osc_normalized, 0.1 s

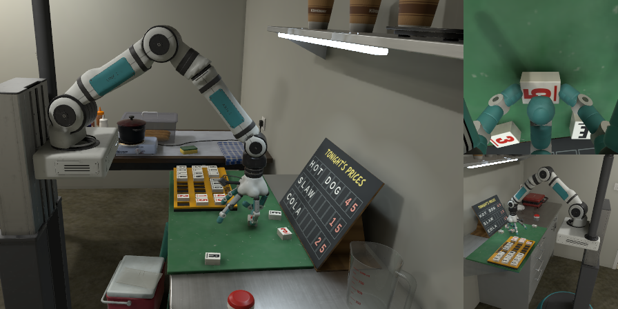R 622 -109 42, 0 0 -100, 91 41 0, 96, tips 0 -119 127, 112 -36 129, 17 22 147, 13 -17 93, -26 -9 147. Base. Camera 365 -1251 653, 15 93 -32, 99 -14 5

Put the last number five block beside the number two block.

[-0.024, 0.013, 0.074, 0.000, 0.000, 0.042, -0.02, 0.000, 0.000, 0.000, 0.000, 0.000, 0.000, 0.000, 0.000, 0.000, 0.000, 0.000, 0.000, 0.000, 0.000, 0.000, 0.000, 0.000, 0.000]
